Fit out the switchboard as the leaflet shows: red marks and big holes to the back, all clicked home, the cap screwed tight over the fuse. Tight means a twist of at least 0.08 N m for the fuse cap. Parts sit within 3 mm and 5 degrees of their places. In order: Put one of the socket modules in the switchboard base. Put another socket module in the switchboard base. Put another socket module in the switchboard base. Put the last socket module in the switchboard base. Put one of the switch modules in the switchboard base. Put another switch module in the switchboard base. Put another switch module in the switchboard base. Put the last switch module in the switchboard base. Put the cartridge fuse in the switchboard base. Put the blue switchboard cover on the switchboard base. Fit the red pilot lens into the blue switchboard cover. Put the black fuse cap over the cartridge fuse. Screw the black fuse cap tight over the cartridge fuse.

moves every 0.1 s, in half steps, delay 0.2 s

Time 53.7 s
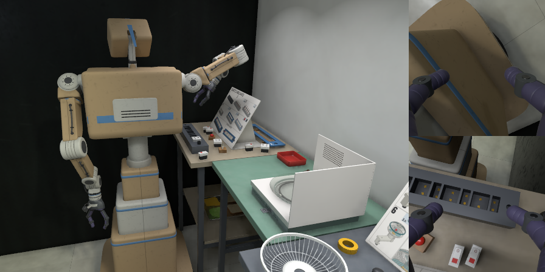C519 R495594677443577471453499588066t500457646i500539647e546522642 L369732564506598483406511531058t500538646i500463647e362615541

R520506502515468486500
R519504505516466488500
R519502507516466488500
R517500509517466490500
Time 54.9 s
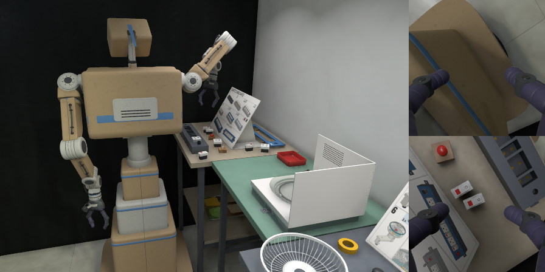C519 R510598683485596475405493531058t500462646i500537647e531507648 L369732564506598483406511531058t500538646i500463647e362615541

R516492507514464496500e504496491
R516492507514464496500
R513492506514464496500
R512492504512464497500e508500486
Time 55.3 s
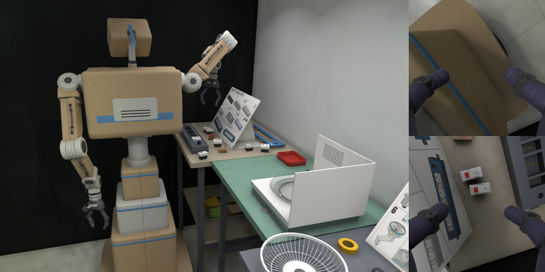C519 R513597686493598483400494505058t500462646i500537647e531507646 L369732564506598483406511531058t500538646i500463647e362615541

R512492504512464497500e517508485
R514494503512464497500
R512492504513464499500
R511492503512466500500
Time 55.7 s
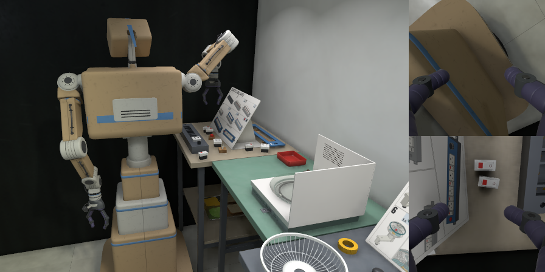C519 R517596687498600491403496478058t500462646i500537647e533507643 L369732564506598483406511531058t500538646i500463647e362615541

R508494502509474499500
R505494501504482500500
hold
R500496500502498499500
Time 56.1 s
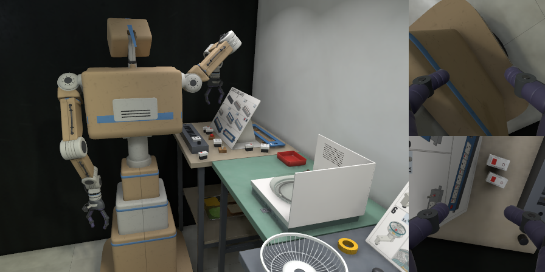C519 R519596689500600499411499455058t500462646i500537647e536507639 L369732564506598483406511531058t500538646i500463647e362615541

R499498498
hold
hold
B507500501
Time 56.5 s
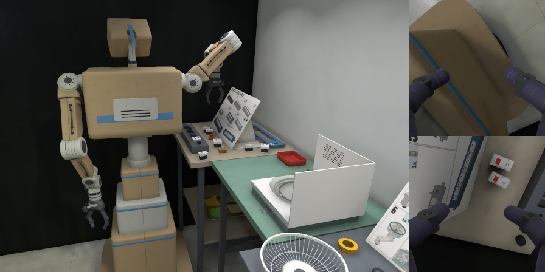C519 R520595689500600500412500452058t500462646i500537647e536507639 L369732564506598483406511531058t500538646i500463647e362615541

B518500502
B530501504
B539502505
B545503506
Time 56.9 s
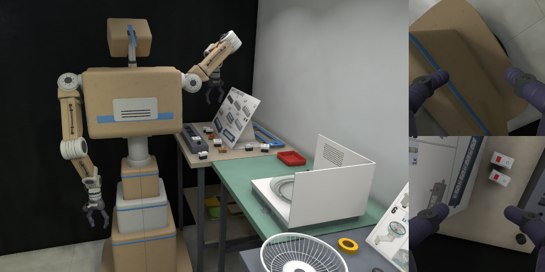C519 R519595691500600501412500452058t500462646i500537647e535507642 L368733566506598484406511531058t500538646i500463647e362615544

B547503506
B544502506
B538502505
B528501504
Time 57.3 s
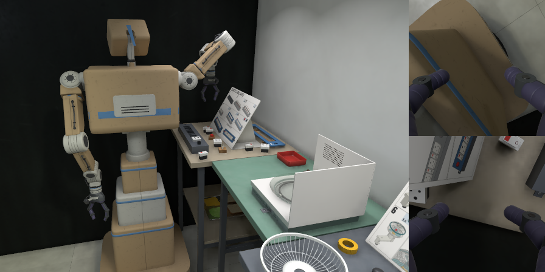C519 R512595711500600500413500450058t500462646i500537647e529507661 L363732583507598483405511529058t500538646i500463647e357615560

B516501502
hold
hold
hold
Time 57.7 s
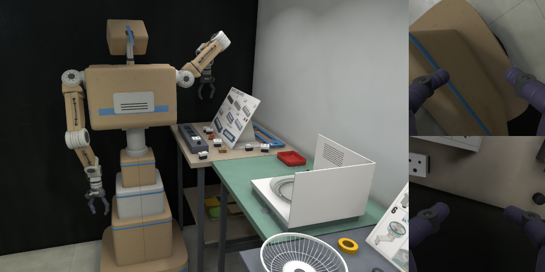C519 R507596724500600500414500449058t500462646i500537647e525507673 L360732594507598483405511528058t500538646i500463647e354615571

hold
hold
hold
hold
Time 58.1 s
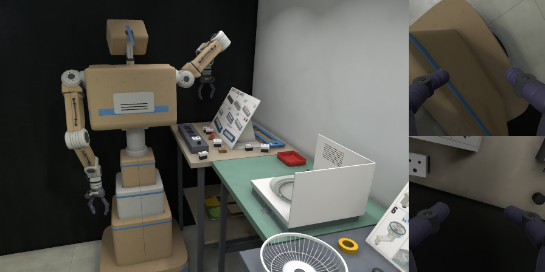C519 R507595724500600500414500449058t500462646i500537647e525507674 L360732594507598484405511528058t500538646i500463647e354615571

R514492503500494500500
R532488511500488500500
R555484521500480500500
R570480528500476500500
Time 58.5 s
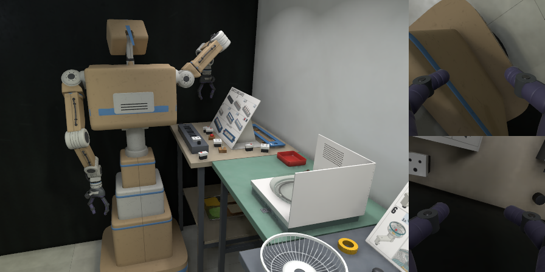C519 R508595724500600500415500448058t500462646i500537647e525507674 L360732594507598484405511528058t500538646i500463647e354615571

R579480530501472497500
R579482530501472497500
R577492526501474497500
R574506523502478499500
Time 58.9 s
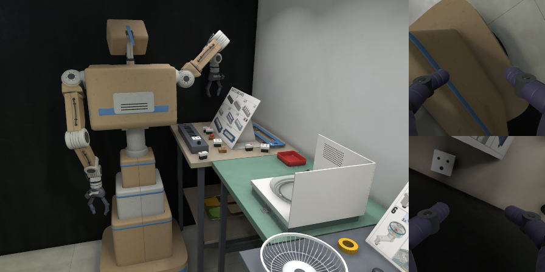C519 R522592730499600500424499435058t500462646i500537647e523506675 L360732594507598483405511528058t500538646i500463647e354615571

R568520520502482499500
R556530515500486500500
R538546509
R521556504500500500500
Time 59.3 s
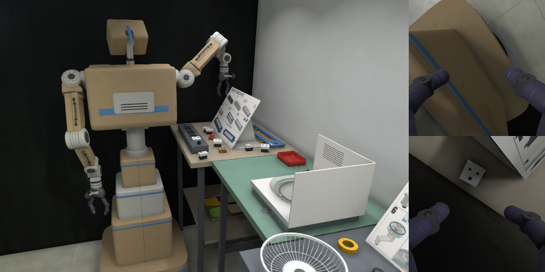C519 R538593735499600500436499423058t500462646i500537647e522508681 L360732594507598483405511528058t500538646i500463647e354615571

R505560501499510503500
R497560499499518503500
R492558498501522502500
R488554496501524502500
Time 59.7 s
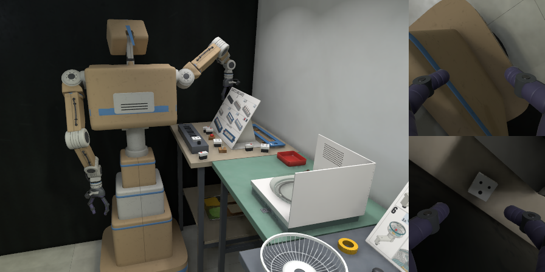C519 R543605737498600498437497423058t500462646i500537647e524516686 L360732594507598483405511528058t500538646i500463647e354615571

R488550496501526502500
R488548496502526499500
R491538496502520499500
R493526497502514499500
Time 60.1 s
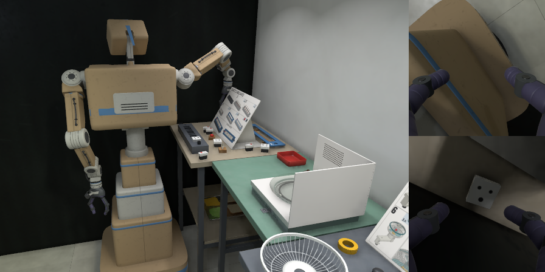C519 R542617736496600498424496435058t500462646i500537647e529523687 L360732594507598483405511528058t500538646i500463647e354615571

R495512496500508500500
hold
R499496498
hold
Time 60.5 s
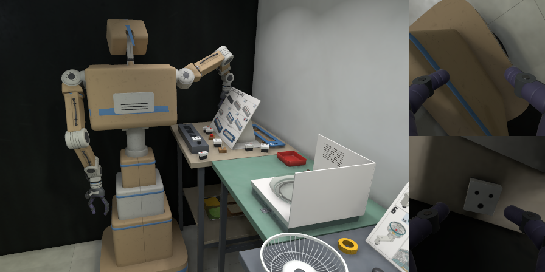C519 R540624736496600499417496444058t500462646i500537647e531527688 L360732594507598483405511528058t500538646i500463647e354615571

R499498498
R496504498502504499500
R493512497502510499500
R489524497501516502500
R488532496501518502500
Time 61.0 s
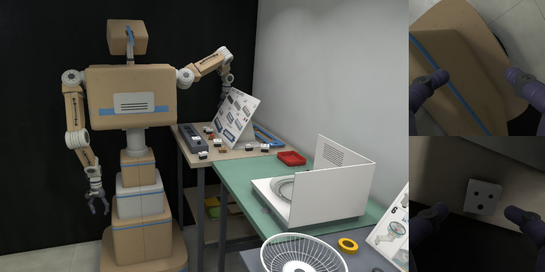C519 R540625736497600500416497446058t500462646i500537647e531527688 L360732594507598483405511528058t500538646i500463647e354615571

R490534495500516500500
R492530498502510499500
R495522499
R498514497
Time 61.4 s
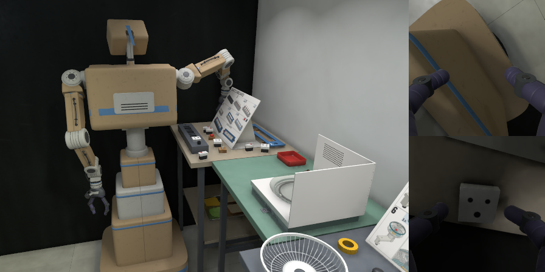C519 R538632736496600500410496456058t500462646i500537647e532531688 L360732594507598483405511528058t500538646i500463647e354615571

hold
R499498498500500500500
R499496498
hold
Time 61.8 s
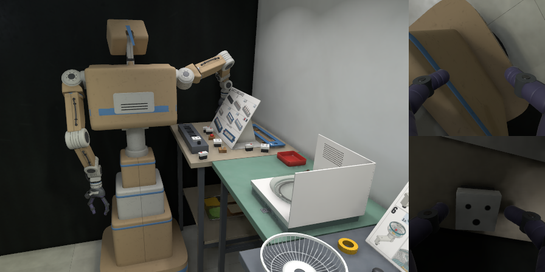C519 R538635736496600501410497456058t500462646i500537647e533534689 L360732594507598483405511528058t500538646i500463647e354615571

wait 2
R497494499
R496494500
R496494500
hold
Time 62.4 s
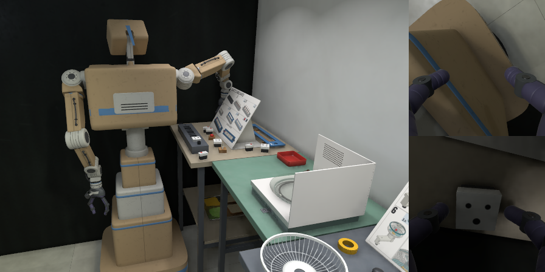C519 R538635736496600501410497456058t500462646i500537647e533534689 L360732594507598483405511528058t500538646i500463647e354615571

hold
R500498496
R499500494
R499498494
hold
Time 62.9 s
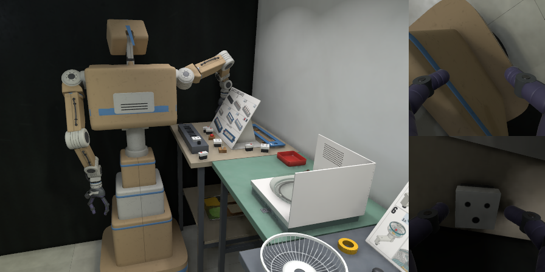C519 R538635736496600500410497456058t500462646i500537647e532533689 L360732594507598483405511528058t500538646i500463647e354615571

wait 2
Rt500505500i500495500
hold
Rt500505500i500495500
Rt500505500i500495500
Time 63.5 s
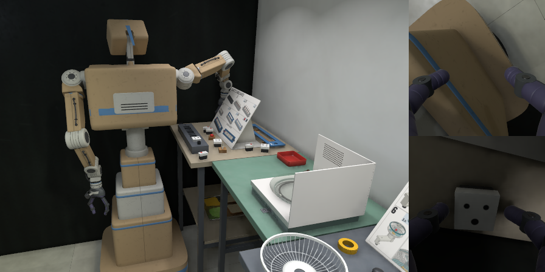C519 R538635736496600501410497456057t500463646i500536647e533534689 L360732594507598483405511528058t500538646i500463647e354615571

Rt500505500i500495500
Rt500505500i500495500
Rt500505500i500494500
Rt500508498i500488497
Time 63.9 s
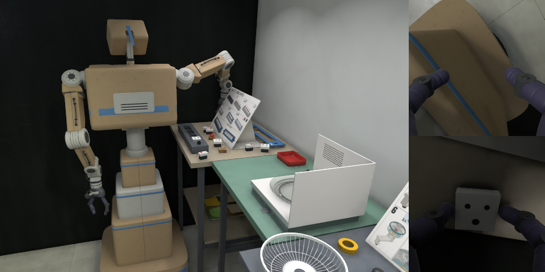C519 R538635736496600500410497456044t500470646i500530647e533534689 L360732594507598483405511528058t500538646i500463647e354615571

Rt500523492i500467487
Rt500535483i500451472
R499492498t500538480i500448467
R499482498t500538480i500447467
R502468499500496500500
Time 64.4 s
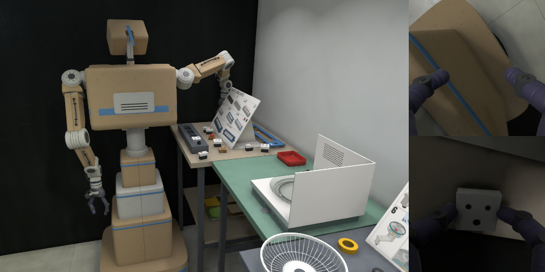C519 R538635736496600500410497456038t500473646i500528646e533534689 L360732594507598483405511528058t500538646i500463647e354615571

R506454499500490500500t500537481
R510444501500482500500
R512440500500476500500
R512436500499468498500
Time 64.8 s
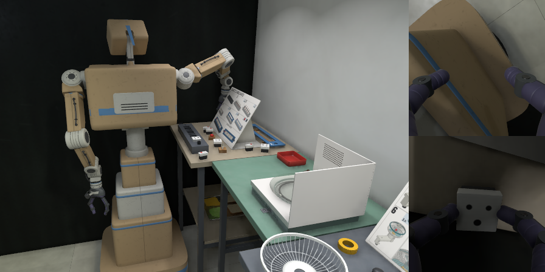C519 R539628736496600500412497452037t500474645i500528646e532531687 L360732594507598483405511528058t500538646i500463647e354615571

R512432500499464498500
R510430501499464498500
R509426499499466498500
R505424497500474496500
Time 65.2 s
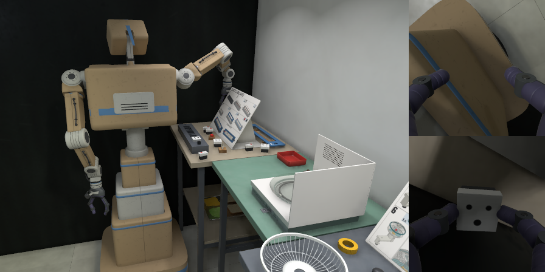C519 R542615737497600500426497433037t500474645i500528646e529523686 L360732594507598483405511528058t500538646i500463647e354615571

R498420497500482496500
R480422491501492497500
R460434484502504499500
R440452478502514499500
